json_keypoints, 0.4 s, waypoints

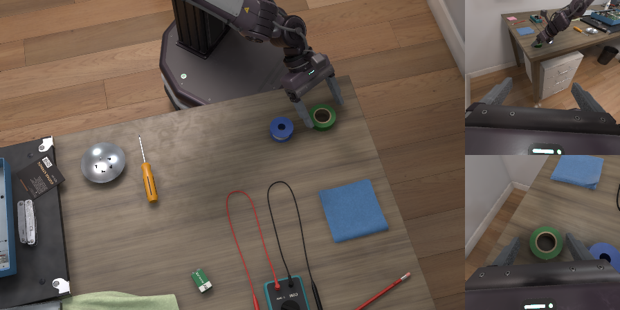R 505 -359 789, 64 -22 -73, -31 -95 2, 85. L 345 69 958, 24 -85 -46, -97 -26 -3, 110. Camera 730 -1032 1969, -26 36 -90, 84 53 -4
{"right": {"points": [427.4, -332.5, 877.1, 520.7, -309.5, 788.2, 488.5, -409.0, 790.2]}, "left": {"points": [315.2, 171.2, 1013.4, 281.8, 52.1, 955.8, 407.3, 85.6, 960.1]}}

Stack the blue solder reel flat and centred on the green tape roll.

{"right": {"points": [426.4, -338.6, 868.9, 517.9, -313.3, 778.9, 486.6, -412.9, 779.5]}, "left": {"points": [315.8, 166.5, 1013.8, 282.2, 47.7, 955.7, 407.8, 81.1, 960.2]}}
